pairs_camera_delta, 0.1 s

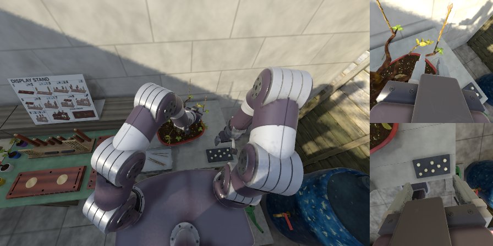R 225 105 751, 3 44 90, 99 -14 3, 94. L 80 -70 808, 41 -29 87, 86 45 -26, 28. Base. Camera 893, 0 -55 -83

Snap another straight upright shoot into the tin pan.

R: position x=+0 y=+0 z=+0 | L: position x=+12 y=-1 z=+8 rotation rx=+0.7 ry=+1.8 rz=-1.4
